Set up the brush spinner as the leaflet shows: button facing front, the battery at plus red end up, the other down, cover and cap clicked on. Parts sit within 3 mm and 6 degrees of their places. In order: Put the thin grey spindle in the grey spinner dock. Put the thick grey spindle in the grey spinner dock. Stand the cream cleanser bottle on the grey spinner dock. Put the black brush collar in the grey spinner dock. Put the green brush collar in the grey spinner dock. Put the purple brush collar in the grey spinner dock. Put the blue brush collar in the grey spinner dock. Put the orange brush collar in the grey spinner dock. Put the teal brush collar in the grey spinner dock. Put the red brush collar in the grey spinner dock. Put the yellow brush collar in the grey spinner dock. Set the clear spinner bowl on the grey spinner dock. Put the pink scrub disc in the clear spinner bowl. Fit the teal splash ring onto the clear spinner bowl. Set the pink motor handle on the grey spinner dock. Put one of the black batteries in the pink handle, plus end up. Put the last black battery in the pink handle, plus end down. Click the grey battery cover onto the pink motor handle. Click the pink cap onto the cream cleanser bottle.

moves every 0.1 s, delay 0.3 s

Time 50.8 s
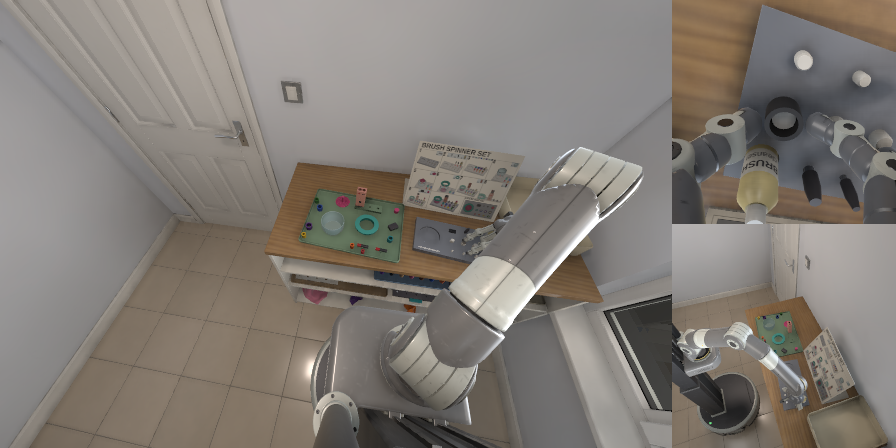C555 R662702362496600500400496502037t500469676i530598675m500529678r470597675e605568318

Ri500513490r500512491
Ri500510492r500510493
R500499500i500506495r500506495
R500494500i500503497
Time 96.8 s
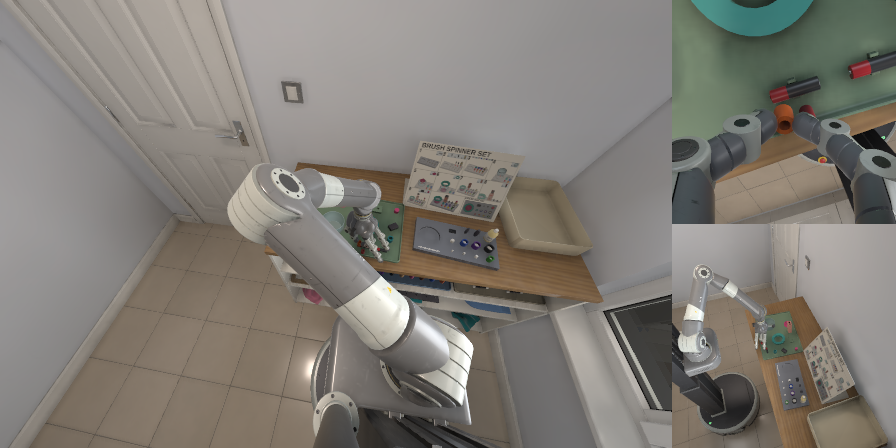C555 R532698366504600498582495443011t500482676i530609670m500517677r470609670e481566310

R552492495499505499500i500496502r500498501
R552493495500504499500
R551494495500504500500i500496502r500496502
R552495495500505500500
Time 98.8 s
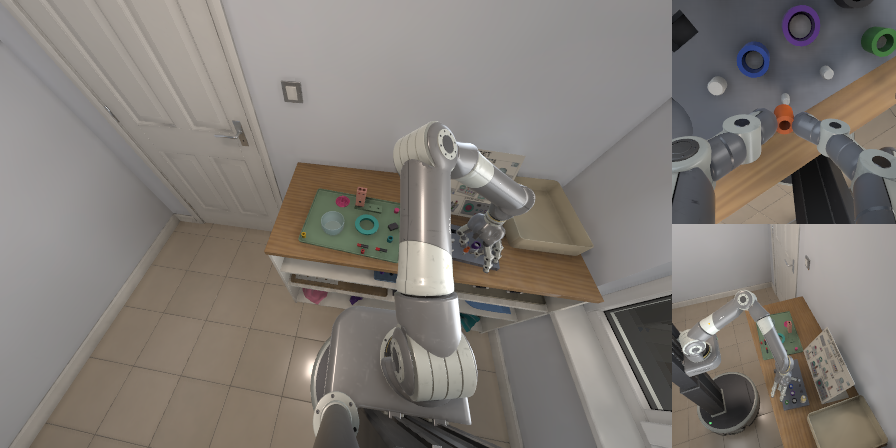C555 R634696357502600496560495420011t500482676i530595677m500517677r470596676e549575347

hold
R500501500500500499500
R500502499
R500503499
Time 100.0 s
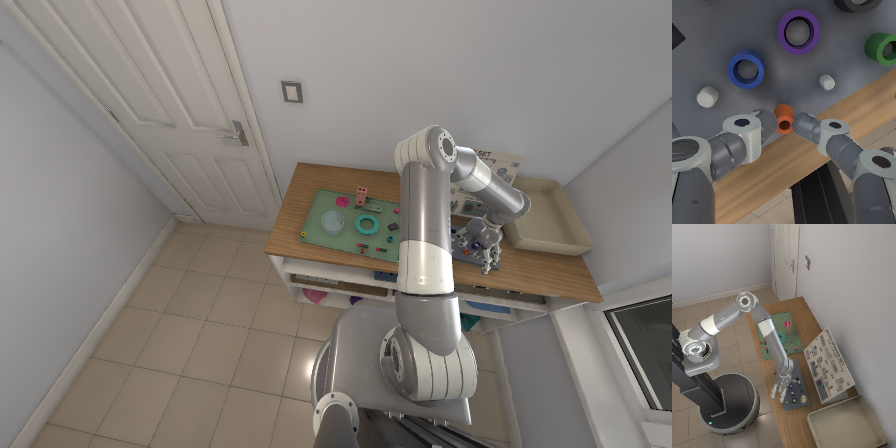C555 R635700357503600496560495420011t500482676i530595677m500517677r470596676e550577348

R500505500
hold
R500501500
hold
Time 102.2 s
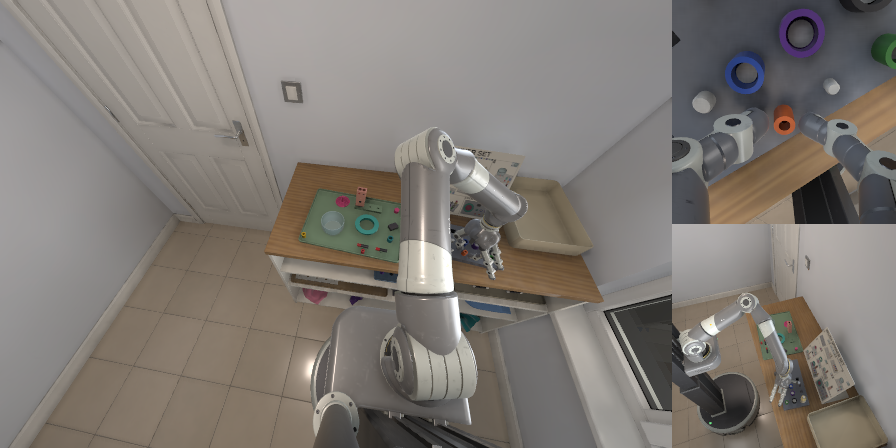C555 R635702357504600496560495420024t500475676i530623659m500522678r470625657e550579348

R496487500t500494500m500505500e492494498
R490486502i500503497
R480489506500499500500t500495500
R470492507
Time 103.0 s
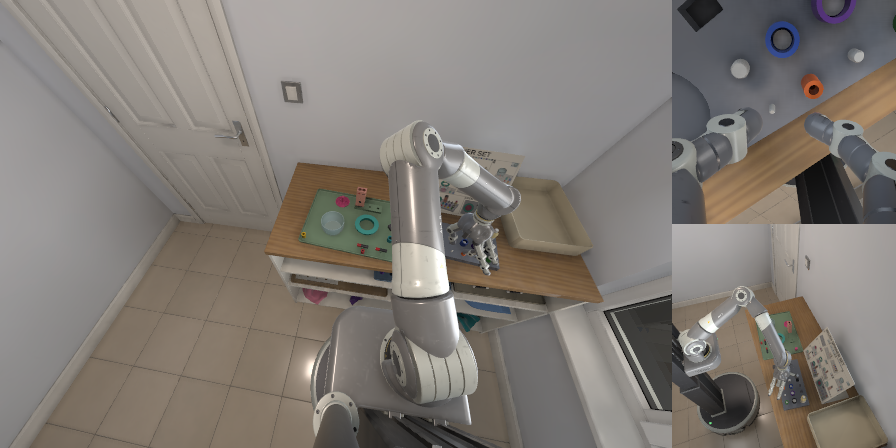C555 R622695360504600497561495421034t500470676i530622659m500527678r470624657e537573345

R451500513499498500500e460499489
R451501512500498501500e464499488
R452502512500498501500e466499487
R452503512500498501500e467500486
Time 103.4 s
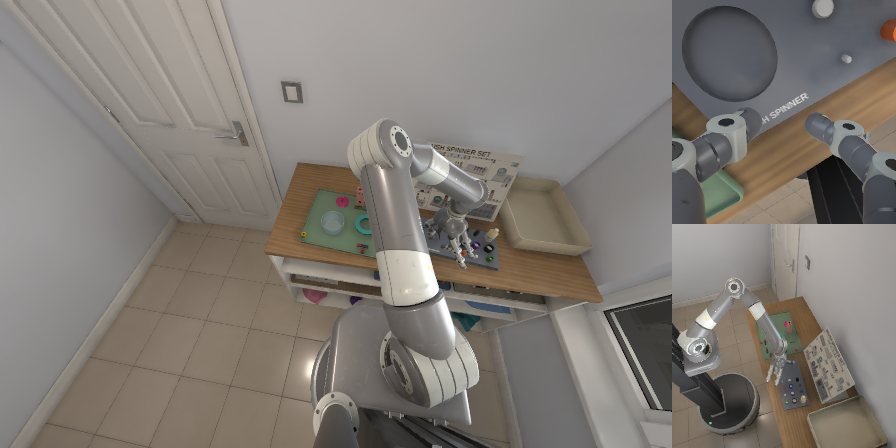C555 R600694366504600497563495423034t500470676i530622659m500528678r470624657e520570340

R452504512500498501500
R454505511
R460506510500498501500
R468507508
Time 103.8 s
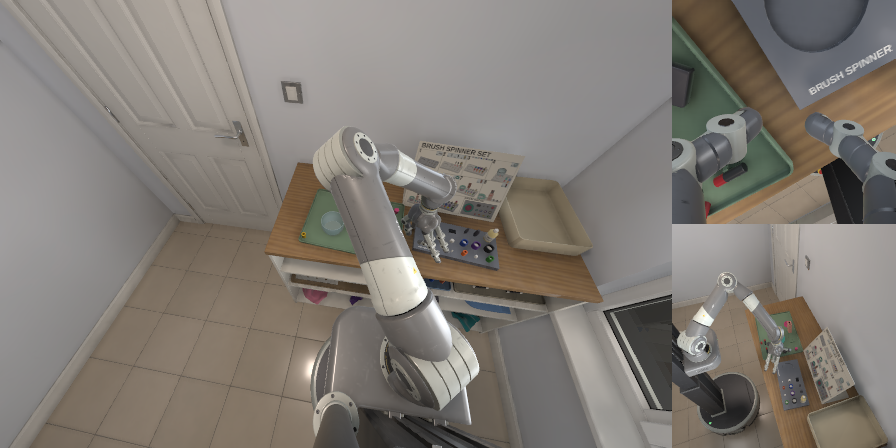C555 R578695371504600497566495425034t500470676i530622659m500528678r470624657e505570334

R477507506
R485507504
R492505502
R497503501
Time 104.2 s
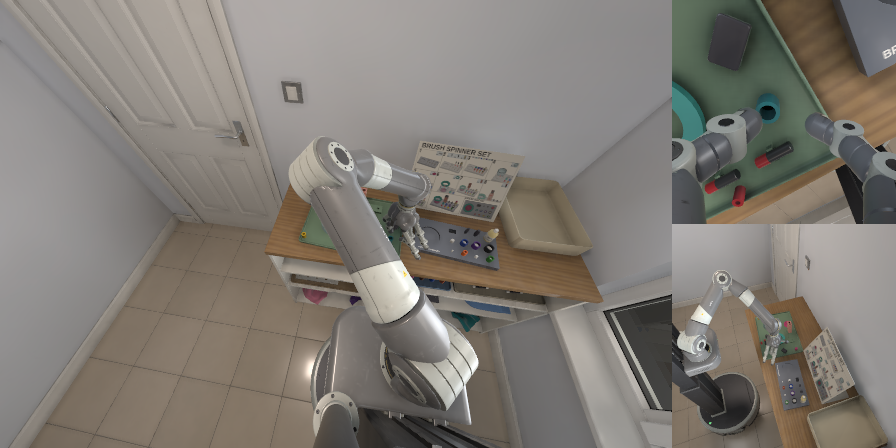C555 R563699375503600497567496426034t500470676i530622659m500528678r470624657e496572329

hold
hold
hold
R501502500
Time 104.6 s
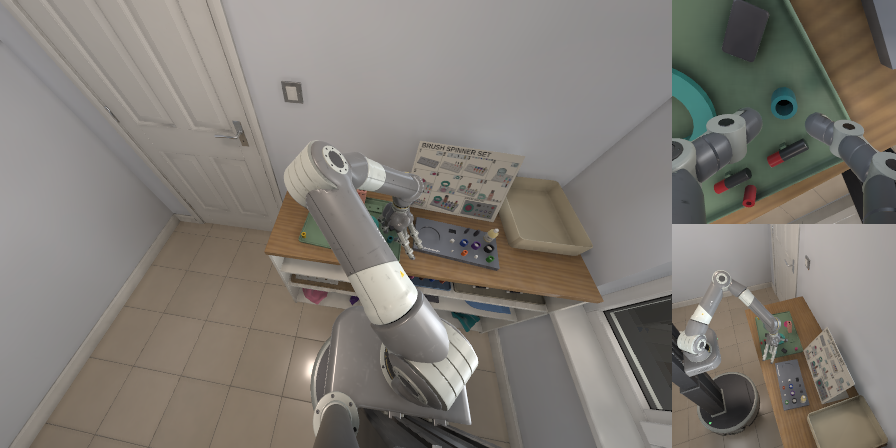C555 R561700375503600497567496426034t500470676i530622659m500528678r470624657e495573329

R502505500
R502509501500499500500
R502511501
R501511500
R501510499t500505500i500502498m500496500
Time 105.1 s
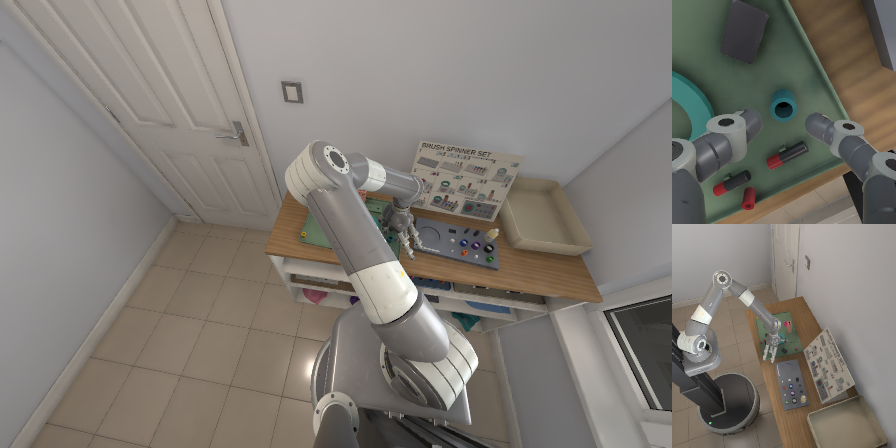C555 R562702375503600497567496426034t500470676i530622659m500528678r470624657e495575330

R500507499m500495500
R500504500t500505500
Rt500505500i500503497m500495500
R500501500t500505500m500495500
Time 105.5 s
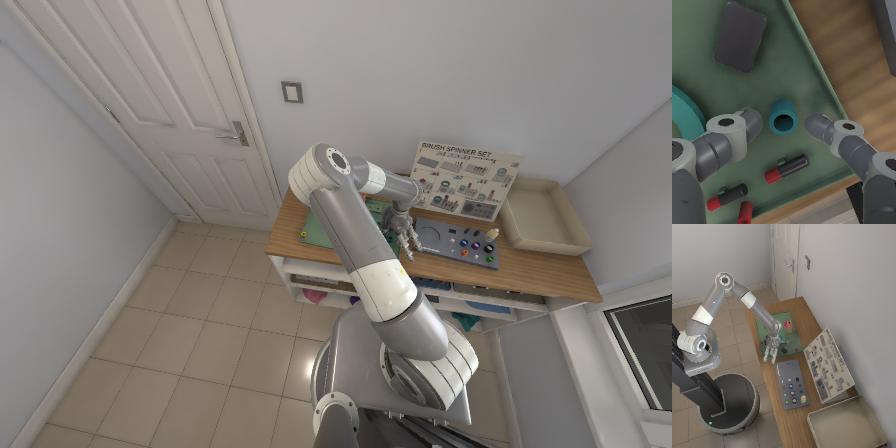C555 R562706375503600497567496426031t500472676i530622660m500526678r470624657e496577332

Rt500505500m500495500
Rt500502499m500498499
Rt500505498i500502498m500492497r500498502
Rt500508497i500497502m500487495r500494505
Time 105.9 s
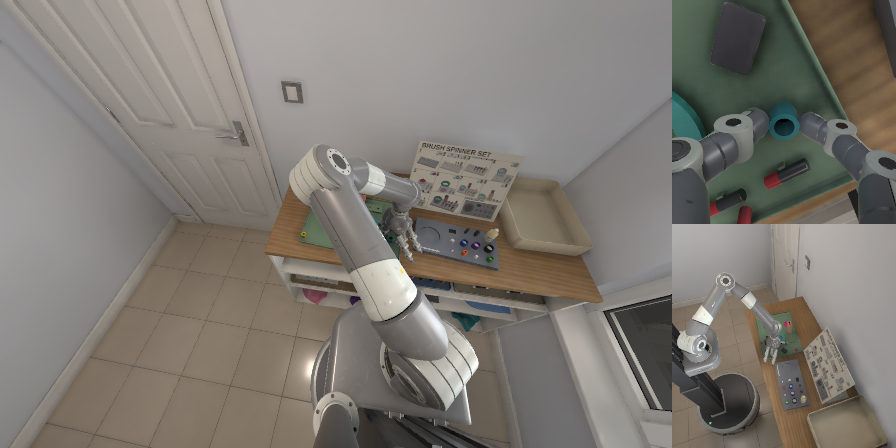C555 R562707375503600497567496426022t500477676i530621660m500522678r470624657e496578333

R500499500t500509496i500494505m500485494r500491508
R501494500t500510497i500493505m500485495r500491507
R503489500i500495504r500492506
R511488499500502500500t500509497i500496503r500492506
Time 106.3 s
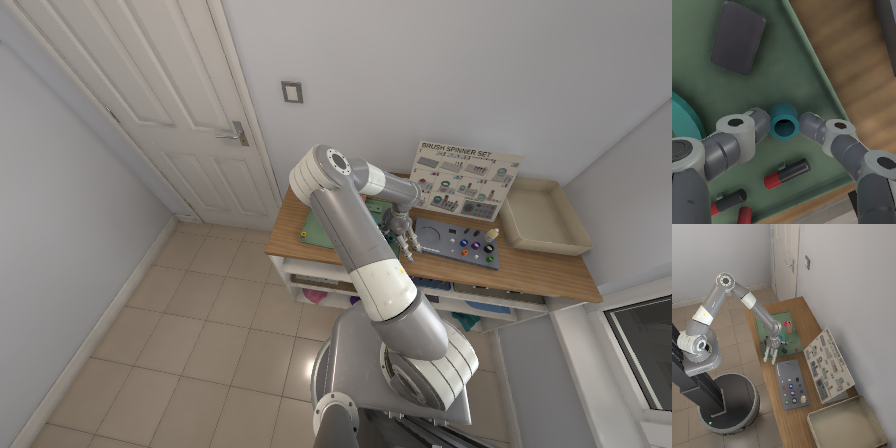C555 R562707375503600497567496426020t500478676i530617664m500520678r470621660e496578332

R522488498500504500500i500494504r500492505
R533488499500505500500i500497502r500492505e517498509
R540489498500506500500r500496503e522500513
R545490498500507500500i500499501r500495503e528500515
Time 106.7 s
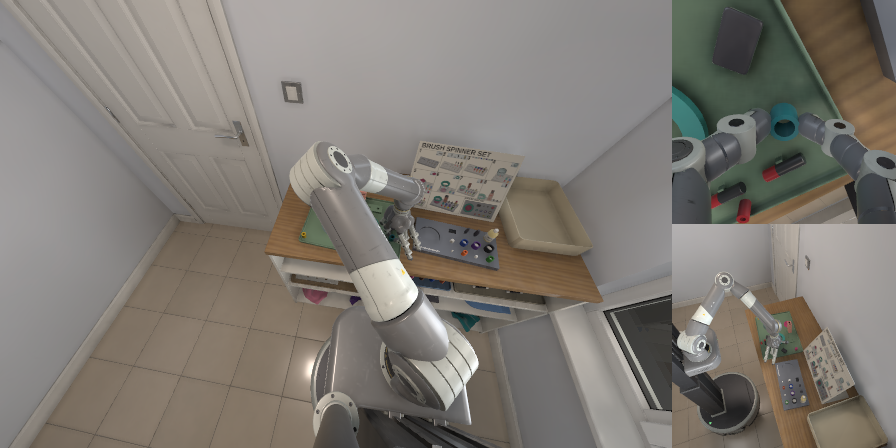C555 R566703375503600497566496425019t500478676i530611668m500520678r470611668e499575333

R548491498500508500500e531501516
R550492497500508500500r500501499e533503516
R551493498500508500500i500501500e534505515
R550494497500508500500
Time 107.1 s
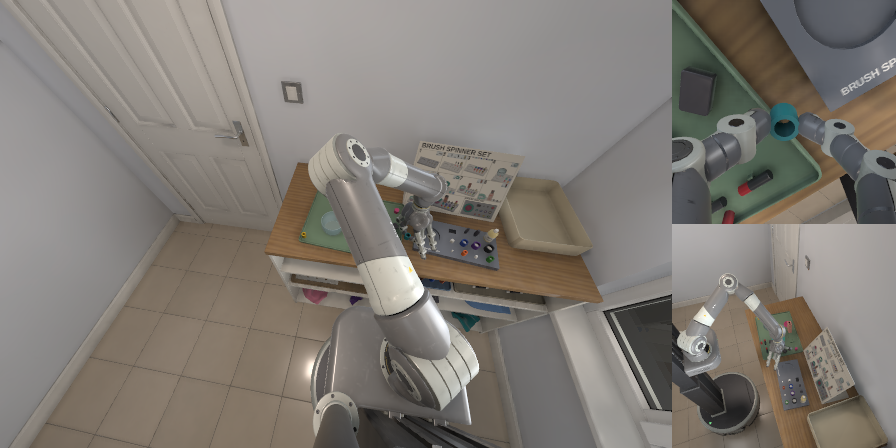C555 R584698375502600497558496419019t500478676i530608671m500520678r470604673e511575339

R549495497500508499500
R547497498501507499500
R543499498501506500500
R537501498500506500500
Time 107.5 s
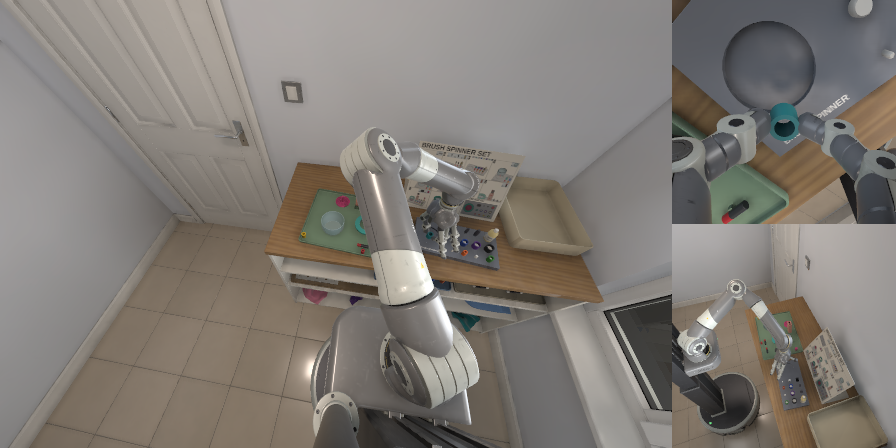C555 R606695373502600496547496412019t500478676i530607671m500520678r470602674e527577345

R528504499500505499500
R517506499
R508508499501501499500
hold
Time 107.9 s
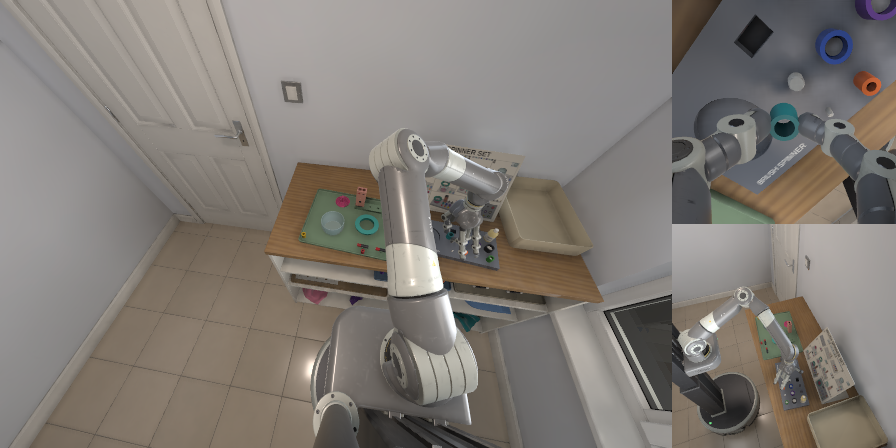C555 R624695373501600496539496408019t500478676i530607671m500520678r470603674e540581349

R500501500
hold
R500500500
hold
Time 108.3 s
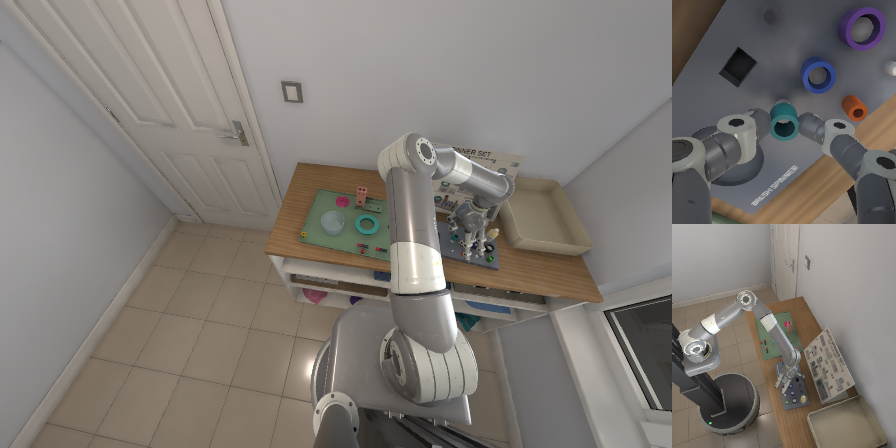C555 R627697372502600497537496407019t500478676i530607671m500520678r470603674e542583350

R500501500499500500500
R500502500
R500503500
R500503499
R500504499
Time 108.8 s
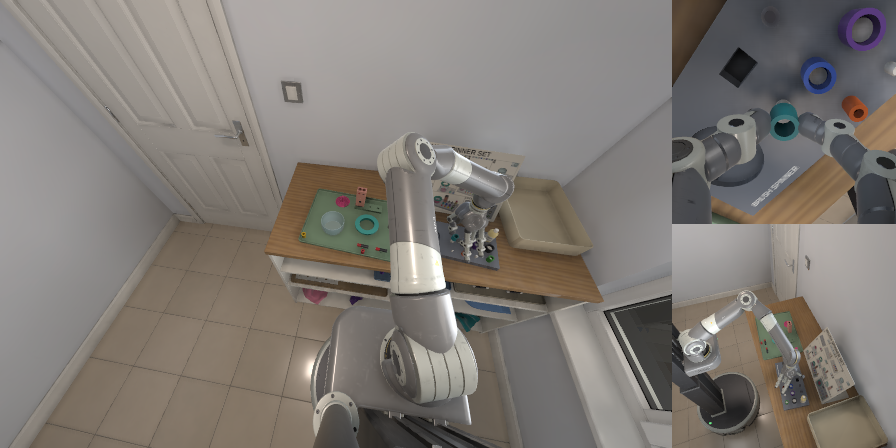C555 R628698372502600496537496407019t500478676i530607671m500520678r470603674e542583350

R500505500
R500504500
R500504500
R500504500
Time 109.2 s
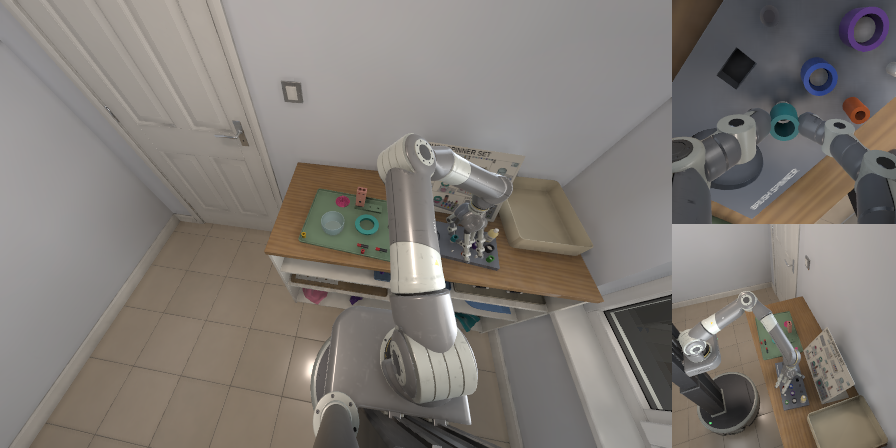C555 R627699372502600496537496407019t500478676i530607671m500520678r470603674e542584350

R500505500
R500504500
R500504500
hold
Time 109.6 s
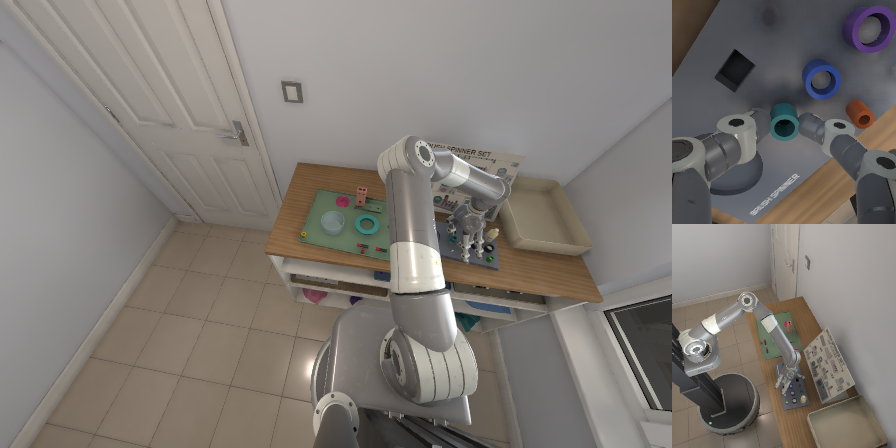C555 R627702372502600496537496407019t500478676i530607671m500520678r470603674e542586351

hold
hold
Rt500507498m500489496r500504497
Rt500502499i500501500m500496499r500502499
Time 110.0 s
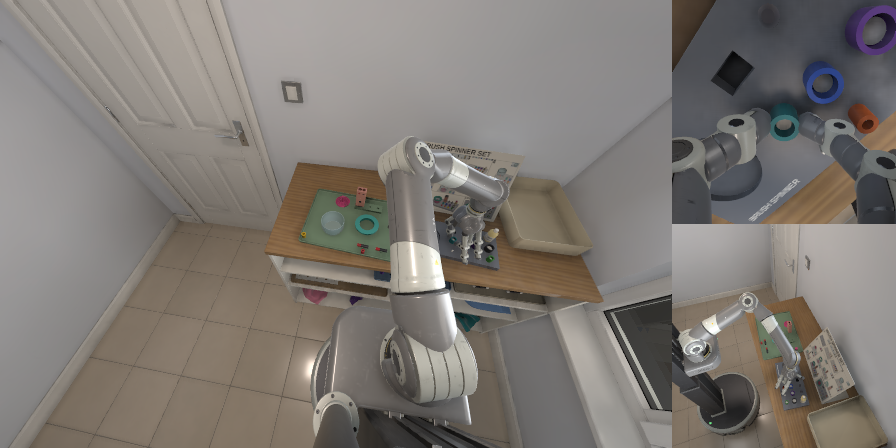C555 R628703372502600496537496407019t500478676i530607671m500520678r470602674e543586351

Rt500499500m500501500r500501500
Rt500498500m500502500
Rt500497500i500501500m500503500
Rt500496500m500504500r500499500
Rt500496500i500502499r500504498
Ri500509494r500512492
Rt500498500i500511492r500515490
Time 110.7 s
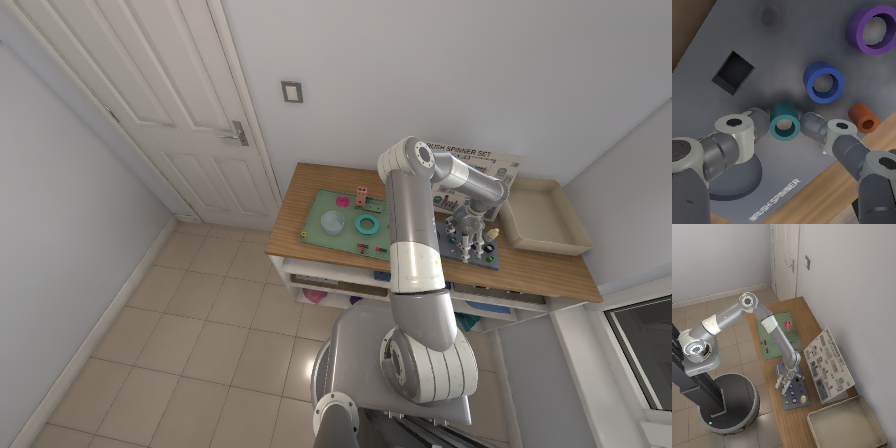C555 R627703372502600496537496407024t500476676i530607670m500523678r470603673e543586351

Ri500507494r500515489
Rt500499500i500505496r500509493
Ri500507494r500506494
Ri500508494r500505495
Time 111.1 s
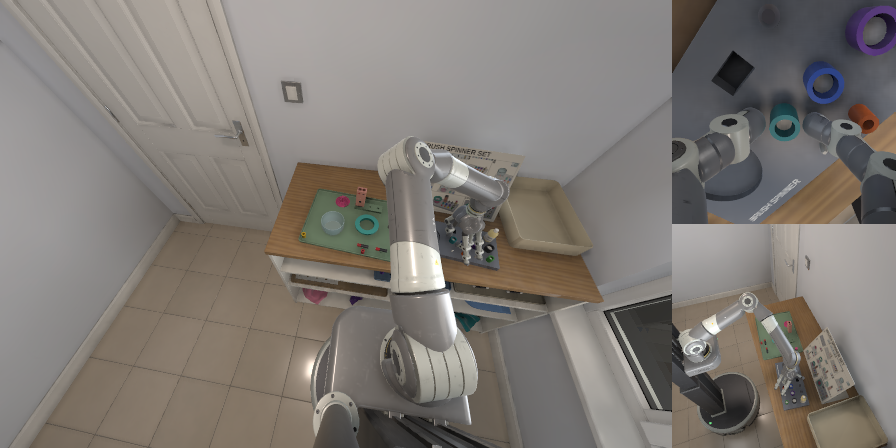C555 R628703372502600496537496407030t500472676i530615665m500526678r470614666e543586351

Rr500505496
Rr500505496
R500499500i500501499
R500494500r500502498e498500500
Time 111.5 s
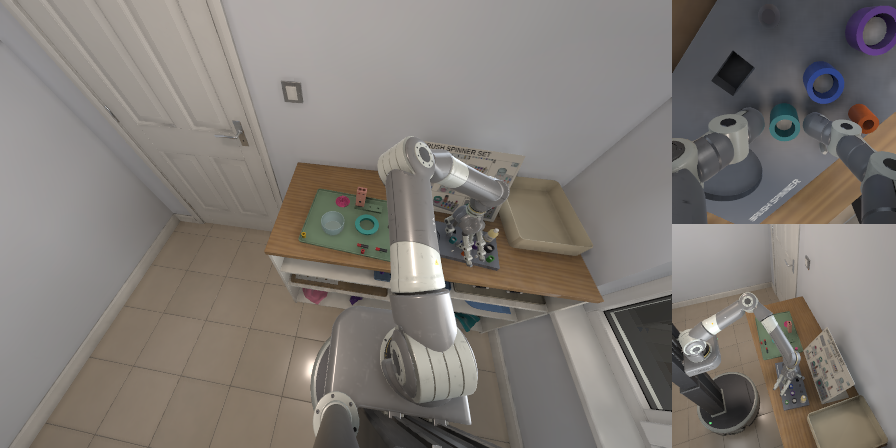C555 R628703372502600496537496407031t500472676i530623659m500526678r470619662e543586351

R499488500
R496483499499499500500i500502498r500502498
R491481498499497501500t500503500m500497500r500502498
R480483497500495501500t500503499i500501499m500495499r500502498
